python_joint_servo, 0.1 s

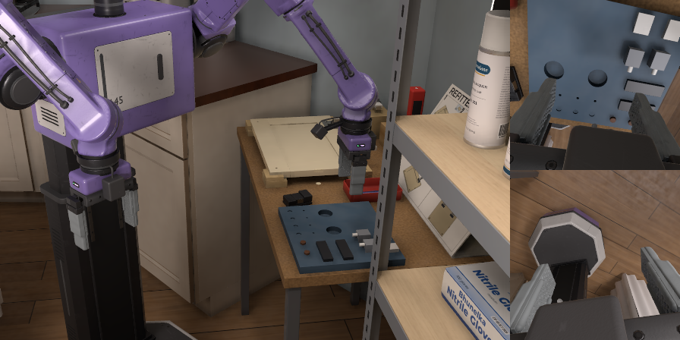R joints 166 28 5 140 118 44 -149, 340 -250 981, 0 0 -100, -1 -100 0, 94. L joints 135 -12 -17 105 46 -44 30, 489 301 923, -1 0 -100, 77 -63 -1, 80. Torso joints 785. Base. Camera 1145 -757 1548, -60 67 -44, 74 67 1
right.servo_j([2.892, 0.494, 0.086, 2.448, 2.053, 0.772, -2.603])
right.gripper.move(0.094)
left.servo_j([2.352, -0.217, -0.300, 1.830, 0.804, -0.774, 0.523])
left.gripper.move(0.080)
torso.move(0.785)
base.move(0.000, 0.000, 0.000)

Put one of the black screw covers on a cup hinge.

left.servo_j([2.301, -0.264, -0.152, 1.765, 0.709, -0.708, 0.714])
left.gripper.move(0.082)
